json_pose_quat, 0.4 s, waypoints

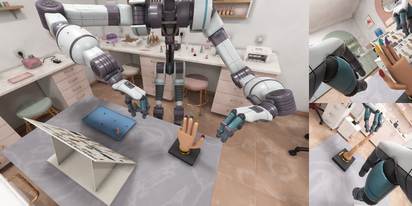R 661 -110 203, 19 5 -98, 28 95 11, 18, tips 22 32 153, 23 85 154, 9 54 93. L 748 241 195, 36 -57 -74, -40 63 -67, 10, tips 22 -43 153, 30 -73 155, 6 -73 155. Base. Camera 1125 47 646, -77 -13 -62, -13 99 -6
{"right": {"position": [0.661, -0.110, 0.203], "rotation": [0.092, 0.145, 0.984, 0.040], "gripper": 0.018, "thumb": [0.022, 0.032, 0.153], "index": [0.023, 0.085, 0.154], "middle": [0.009, 0.054, 0.093]}, "left": {"position": [0.748, 0.241, 0.195], "rotation": [0.099, -0.259, 0.897, -0.345], "gripper": 0.010, "thumb": [0.022, -0.043, 0.153], "index": [0.030, -0.073, 0.155], "middle": [0.006, -0.073, 0.155]}, "base": [0.000, 0.000, 0.000]}

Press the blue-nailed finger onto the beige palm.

{"right": {"position": [0.650, -0.172, 0.181], "rotation": [0.095, -0.090, 0.991, 0.042], "gripper": 0.017, "middle": [0.009, 0.055, 0.093]}, "left": {"position": [0.748, 0.240, 0.194], "rotation": [0.099, -0.259, 0.897, -0.344], "middle": [0.006, -0.074, 0.155]}}
